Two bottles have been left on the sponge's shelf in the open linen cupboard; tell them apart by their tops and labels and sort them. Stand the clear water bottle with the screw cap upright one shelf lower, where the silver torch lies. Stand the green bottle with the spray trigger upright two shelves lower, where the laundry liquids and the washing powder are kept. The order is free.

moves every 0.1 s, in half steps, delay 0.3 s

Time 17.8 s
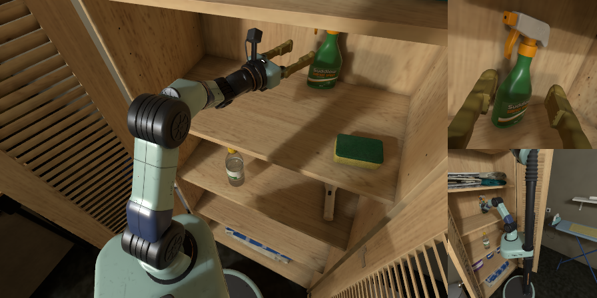C552 R546590394582500557557500418056e476568319

R558502541
R551500538
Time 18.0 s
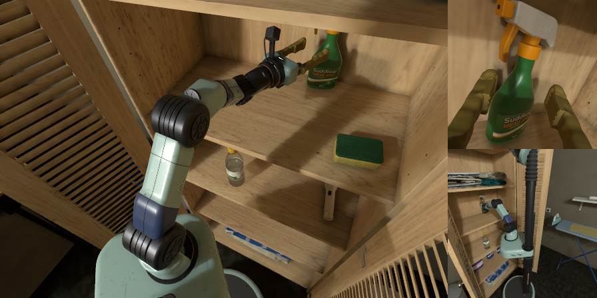C552 R554591398581500559559500419056e481573323

R541500533
R523498520
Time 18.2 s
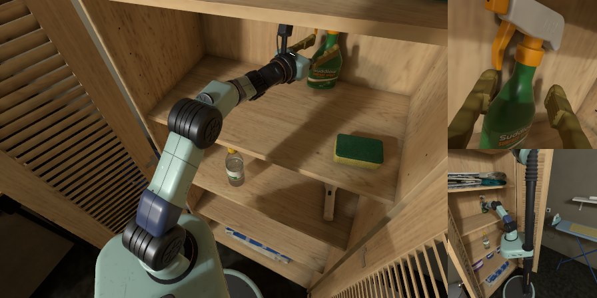C552 R560591403580500560560500420056e485580326

hold
hold
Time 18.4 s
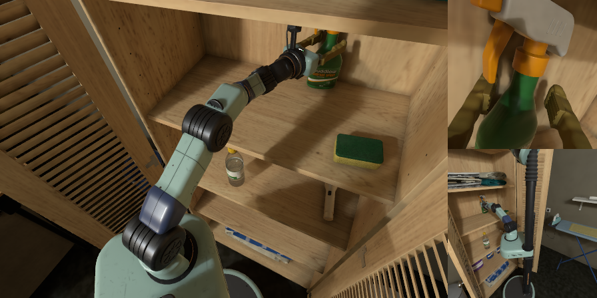C552 R566592407580501560560500420056e488587329

hold
R500500500500500500460
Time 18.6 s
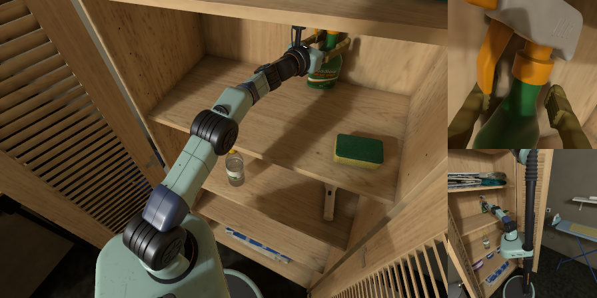C552 R566592407580500560560500420056e489589330

R500500500500500500460
R500500500500500500460
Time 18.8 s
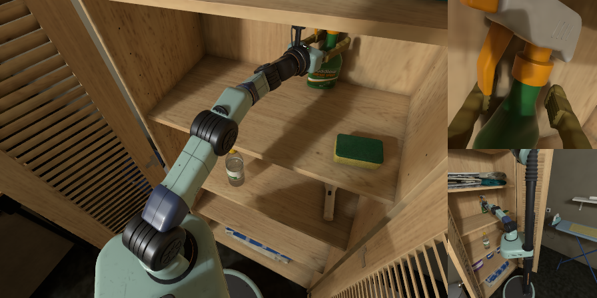C552 R566591407580500560560500420056e489589330

hold
R500500500
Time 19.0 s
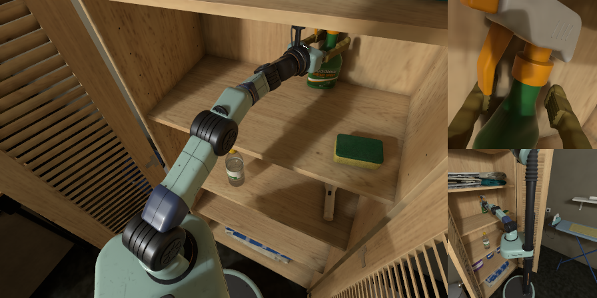C552 R566591407580500560560500420056e489589330

R500500500500500500460
R500500500500500500470
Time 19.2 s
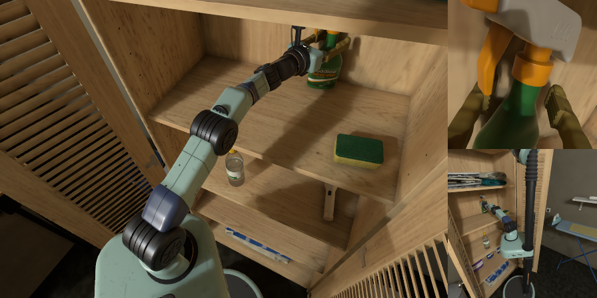C552 R566591407580500560560500420048e489589330

hold
hold
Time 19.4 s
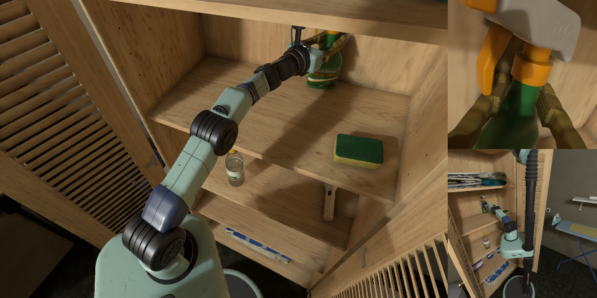C552 R566591407580500560560500420029e489589330

hold
R493478495
R484460487500502498500
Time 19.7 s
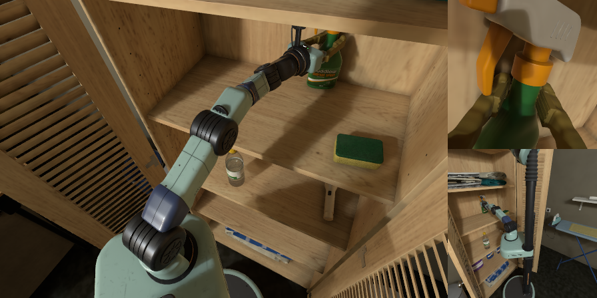C552 R566591407580500560560500420029e489589330

R466462470500506498500
R450478456500508498500
R437486448502510500500
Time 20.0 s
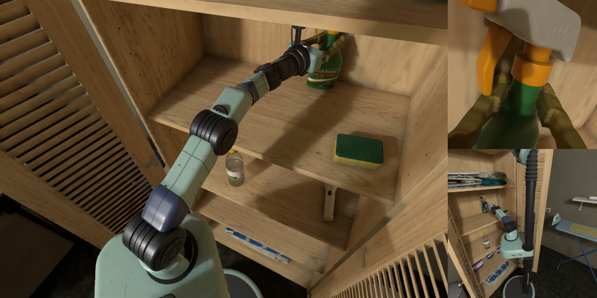C552 R565588406580501560560500420029e488585329

R429492438502512500500
R421496433500514500500
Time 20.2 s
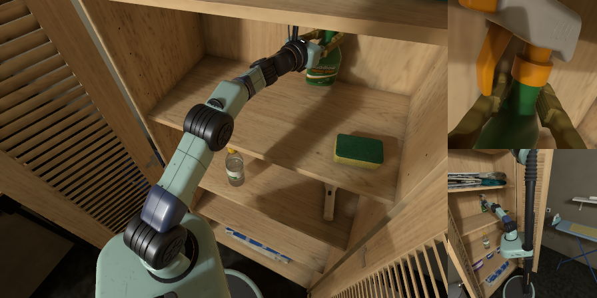C552 R560586402582500558558499418029e484578325

R418496430500516500500
R418496428502516500500
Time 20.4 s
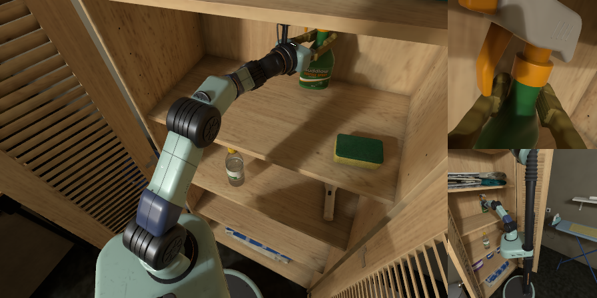C552 R554586397583500555555500417029e478570321

R418496428502516498500
R420496431500516498500
